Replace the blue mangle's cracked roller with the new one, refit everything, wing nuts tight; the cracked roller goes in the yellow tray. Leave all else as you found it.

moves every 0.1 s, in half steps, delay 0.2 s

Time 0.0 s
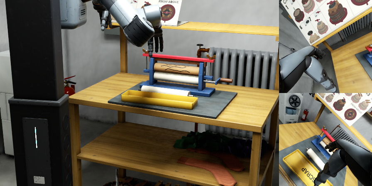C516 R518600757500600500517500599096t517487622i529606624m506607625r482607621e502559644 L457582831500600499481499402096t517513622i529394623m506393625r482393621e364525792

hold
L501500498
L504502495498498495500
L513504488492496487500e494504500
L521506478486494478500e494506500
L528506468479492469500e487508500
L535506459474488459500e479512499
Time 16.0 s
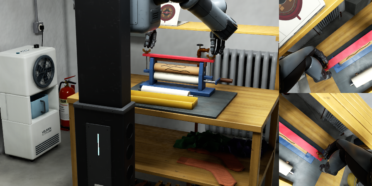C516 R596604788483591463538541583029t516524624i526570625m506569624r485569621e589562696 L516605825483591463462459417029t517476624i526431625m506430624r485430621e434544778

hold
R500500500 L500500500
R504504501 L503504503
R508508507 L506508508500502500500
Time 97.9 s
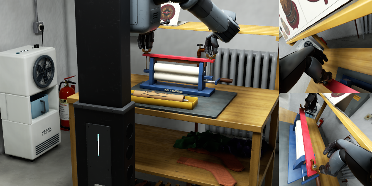C516 R597611799500600500464499593040t515521623i526577625m506577625r485577621e591564689 L515612837500600500536500407039t519479623i526423624m506423625r485423621e442545777

R485500478500490500500t501495500 L487500476500490500500t498505500
R479500480500490500500 L479500480500490500500t498505500
R476498485500490500500t502498500 L474500484500492500500t498504499
R472498490500492500500t503499500 L472500488500492500500t497503499
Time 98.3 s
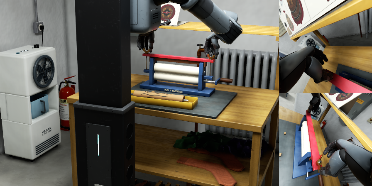C516 R596611795500600500458500591045t514516624i526577625m506577625r485577621e592564686 L514612833500600500542500409043t519483624i526423624m506423625r485423621e440545777

R472498495500492500500t503500500 L473500493500490500500
R475498500500490500500 L475500498500490500500t497501500
R480498503500490500500t503502500 L480500502500492500500t497500500
R486500504499492502500t503503500 L484500503499492502500t497498500
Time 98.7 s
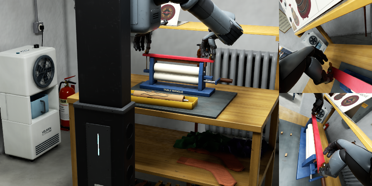C516 R590611793500600500451500587048t515513624i526577625m506577625r485577621e592565685 L508612830500600500549500413047t518487623i526423624m506423625r485423621e436546777

R496500499499492502500t502501500i500495500m500495500r500496500 L494500498499492502500t499499500i500504500m500505500r500504500
R513500488t500501500r500495500 L512500489r500505500
R527498482i500495500m500495500 L527498484i500504500m500505500r500505500
R532500486t500504500i500499500m500500499r500496500 L534498488t500499500i500501500m500501500r500504500
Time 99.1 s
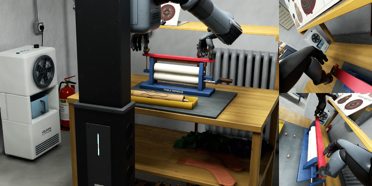C516 R588611793499600500446500584046t517513624i526576625m506576625r485576621e592565686 L506612830500600500554500416047t516487623i526424624m506424625r485424621e436546777

R530500493t500510499i500496499m500499499 L531498496t501493500i500502500m500501500
R519500500t500504500i500498500m500498500 L519500500t500498500i500501500m500501500r500501500
R507500505t500505500m500498501 L506502502t500494500i500503500
Rm500501500 Lt500495500m500501500
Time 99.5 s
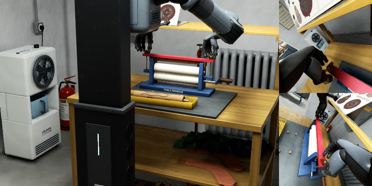C516 R594611790499600500445499584035t517520623i526570624m506572624r485571621e593564684 L513612828499600500554500416039t517484623i526428624m506429625r485429621e442547776

R498498499t501511498i500494499m500498499 Lt500495500
Rt500502500i500499500m500499500 Lt500497500i500501500m500501500
Rt500505499i500497499m500498500 Lt501490498i500505499m500503499
R500502500500502500500t499500501i500498501m500498501r500496500 L501502498t500496500i500503500m500505500r500504500
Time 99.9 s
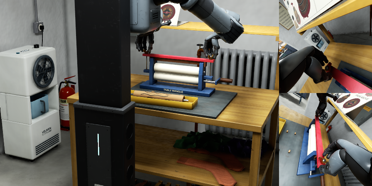C516 R594611791499600500445499584029t517524623i525569624m506571624r485570621e593564685 L513612829500600500554500416033t517479624i526430624m506430625r485430621e442547776

R497506501498504499500t499502501i500497501m500496501 L498508499500502500500t500497500i500503500m500505500r500505500
R493508502t500502501i500497500m500496500r500496500 L496512499500504500500t499499501i500502501m500504500r500505500
R496504501501502498500t500504501i499494500m500495500r500496500 Lt500497500i500503500m500505500r500505500
R497500501t500505500i499494500m500494500r500496500 L498502499t500497500i500504500m500505500r500505500
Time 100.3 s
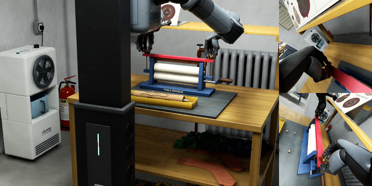C516 R595612791499600500447500585023t517527623i525565625m506568625r486567621e593564685 L513613828499600500554500416023t517474623i525434624m506434625r486433621e442548776

Rt500505500i500495500m500495500r500496500 L498500499t500496500i500505500m500505500r500505500
Rt500501500i499494500m500494500r500496500 Lt500496500m500505500r500505500
Ri500498500m500494500r500496500 Lt500496500i500499500m500505500r500505500
R500500500500506500500t500506498i500496498m500499499r501494500 L500500500500506500500t500501500m500505500r500505500e495492502
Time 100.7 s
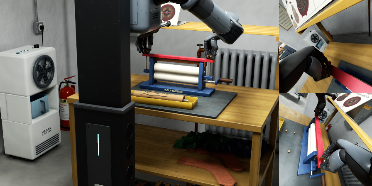C516 R594612791500600500447500585013t517531624i525560625m506561625r486563621e593564685 L512614828500600500553500415015t517470623i525437625m506440624r486439621e441548776

R501500498500524500500t502523492i499489495m500496497r501492500 L500500500500518500500t500501500m500505500r500505500e482488504
R501500498500544500500t504532487i499483493m500493496 L500500500500534500500t501489497i499508498m500503498
R500500500500566500500r500496500 L501500498500550500500t502475491i499515495m500505496
R500498500500576500500m500492496 L503500499498560499500t502475491m500505496
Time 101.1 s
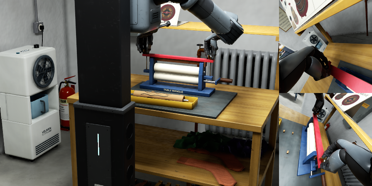C516 R594612791500600500454500589011t516532624i525558625m506559625r487556621e593565683 L512614828500600500548500412013t517470624i525436625m506445625r487445621e440547777

R500498500502570501500t505530488i499482493m500491496 L502500501498560499500t503474490i499516494m500506497e450478504
R500498500500558500500t507533485i498480491m500489495 L502498501501554498500t504476490i499517494
R502498501500550500500t509537482i498479490m500488494 L502498501501548498500t504475490m500507497r500501500
R503498499500544500500t510538481m500486493r500496498 L502500501500544500500t504474489i498519493
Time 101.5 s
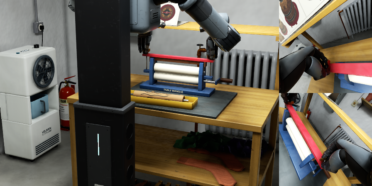C516 R594612791500600500502500600009t514533623i524557625m506560625r487557623e588571677 L512614828499600500509500400007t516465623i525438625m506446623r487447621e429543777

R504498499501540498500 L502500501500540500500t504470487i498521492m500507497
R506498500499538497500m500483492 L502498501500536500500t504467484i498524490
R507498498498536499500 L503498499500534500500t504466483i498525489m500506497e482480502
R505498498500534500500 L503500499500534500500i498526488
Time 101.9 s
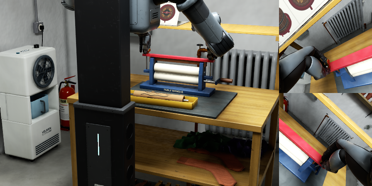C516 R593612791500600500535500594008t513534623i524554624m506562625r487554621e583576678 L512614828500600500476500403006t518465623i525437625m506448623r487447621e422540777

R505498498500534500500t512537481i499483492 L503500499498534499500m500504498
R506498496498534499500 L503500499497532501500
R506498496498532499500 L503500497499530502500t502467483i498527488m500502499
R505498498498530499500 L503500497500530500500
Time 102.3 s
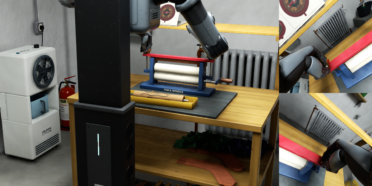C516 R593612791500600501557500582008t512534623i524553624m506563625r487553621e578579681 L512614828500600500452500412004t519464623i525436625m506451622r487448621e418537777

R506498496498530499500t513537481i499485493m500480491 L503500497500530500500i498528488m500500499
R506498496500526500500 L503500497500524500500
R508500494t515535483i499493496m500480492 L504500495500514500500t501467483i498526489m500499500
R508500494
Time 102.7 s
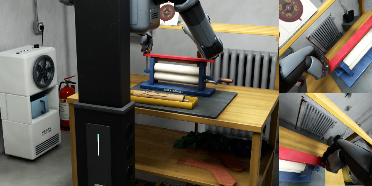C516 R593612792500600500574500568003t512535623i523544620m506565626r487553621e574580685 L512614829500600500434501424004t520464623i525436625m506452622r487448621e417534777

R503500497500498500500t517536482m500481492 L503498497500498500500
Rm500480491
Rm500478489 Lt500468483i498530487m500499501
hold
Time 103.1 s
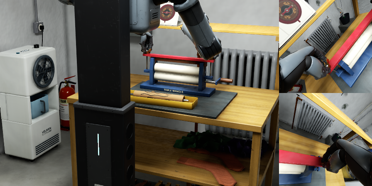C516 R593612792500600502576499565002t511535623i523542618m506566626r487552621e573581685 L512614829501600501432501427004t520464622i525435625m506451621r487448621e416534777

Li498529487
R503500499t518536481 L503498497
L503498497499510502500
L506498496497520503500t499468484i498528488
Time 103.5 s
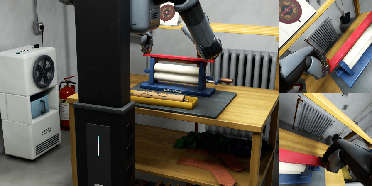C516 R593612792500600502575499566003t511535623i523542619m506565626r487552621e573581685 L512614829501600501432501427004t519463622i525435625m506450622r487448621e416534777

Rt520536481 L506500494497526501500
L506500494498528499500
L505500491497524501500i498528489m500505497
R503500499500500500500 L503498497500492500500
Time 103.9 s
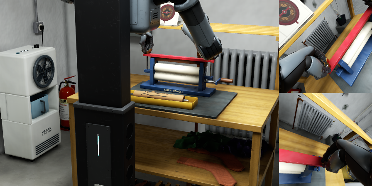C516 R593612791500600501575499566003t511535623i523542619m506565626r487552620e573581685 L512614829500600501425500434005t521463622i525434625m506450622r487448621e417532778

L503500497
Rt521537480m500478489
Lt496470484
R500500500
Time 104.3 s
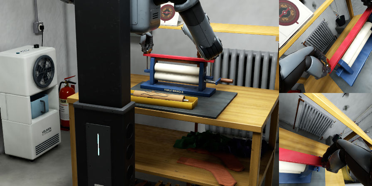C516 R593612791500600502574499567003t512535623i523543619m506565626r487552620e574581684 L512614829500600501426501433002t521463622i525434626m506455619r487448621e416532778

Rt512520493i500497498m500488495 L501498498t497484494i499515496
R500498500t499500500i500499500m500499500 Lt501500500i500501500
Rt500499500i500501500m500501500r500501500 L501496498t500501500i500499500m500499500r500499500
R500496500t501499500i500502500m500501500r500502500 Lt499501500i500499500m500498501r500498500
Rt502499499i500503500m500502499r500504500 L501496496t499501499i500498499m500497500r500497500
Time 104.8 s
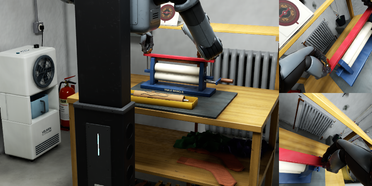C516 R593612791500600501574499567005t510533623i523543619m506566626r487552620e574581684 L512614829500600501426501433004t522464623i525432626m506455619r487448621e417532778

R501494498t502498500i500503501m500503500r500504500 L501494496t499502499i500497499m500496500r500496500
R500490500t504492500i501517504m500507499r499516501 L501490496t497509500i501493499m500486502r499492499
R500486500t506486500i502524504m500513498r498522501 L501486498500500500500t495517501i501489499m500483504r499487500
R499478497t507481500i502524504m500513499r498521500 L499476497t496518501i501485498m500480504r499483500
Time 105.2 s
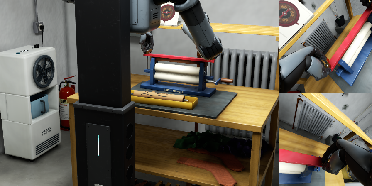C516 R593611791500600501575499566012t511530623i524547620m506569626r487556620e573581685 L512613829500600501425500434010t522466622i526429625m506451620r487444621e417532778

R498464495t505487500i502517502m500507499r499512500 L498464495t497511501i501491499m500483503
R491450482t501496500i501510501m500499500r500504500 L491450484i500499500m500487501r499490500
R482436460t499502500m500496500 L480436461i499505501
R477442450 L475442449i499506501
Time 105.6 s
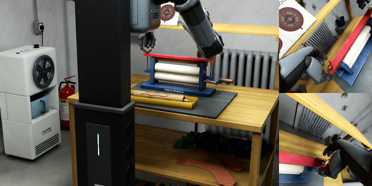C516 R592604790500600502575499566050t518512623i526575624m506581624r485579621e574580685 L511605828500600501425501434048t517484624i527416624m506425624r485425621e414527778

R480462455t499502501 L478462454
R487482470 L485484469
R495494485 L494496487i500501500
R499500497 L499500497e496490499
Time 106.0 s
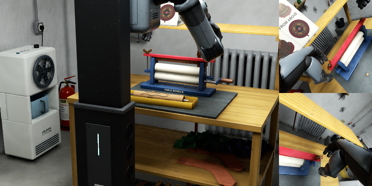C516 R588595781501600502575498566046t517515623i526577624m506578625r485579621e574581681 L507596819500600501425501434046t517485624i526421625m506422624r485422621e407523775

R500502500
hold
hold
L499500497
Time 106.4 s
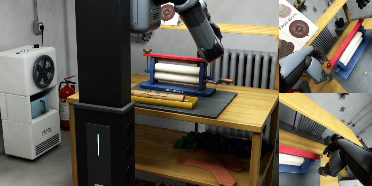C516 R588595780500600501575499566046t517515624i526577624m506578625r485579621e574582680 L507596818500600501425500434046t517485624i526422625m506422624r485422621e405521775

hold
hold
L502502501
hold
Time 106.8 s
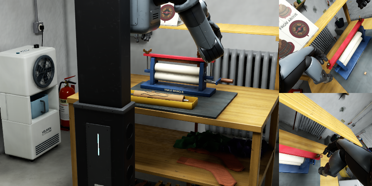C516 R588595780500600501575499566046t517515624i526577624m506578625r485579621e574582680 L507596818500600501425500434046t517485624i526422625m506422624r485422621e405521775

hold
hold
hold
hold
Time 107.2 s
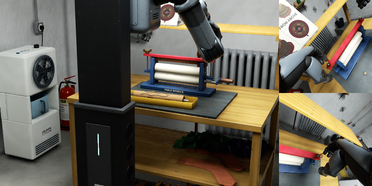C516 R588595780500600501575499566046t517515624i526577624m506578625r485579621e574582680 L507596818500600501425500434046t517485624i526422625m506422624r485422621e405521775

hold
hold
hold
hold
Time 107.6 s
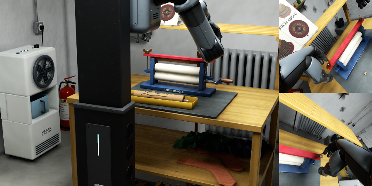C516 R588595780500600501575499566046t517515624i526577624m506578625r485579621e574582680 L507596818500600501425500434046t517485624i526422625m506422624r485422621e405521775

hold
hold
hold
hold
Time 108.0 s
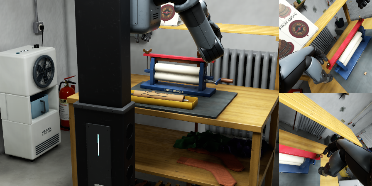C516 R588595780500600501575499566046t517515624i526577624m506578625r485579621e574582680 L507596818500600501425500434046t517485624i526422625m506422624r485422621e405521775

done
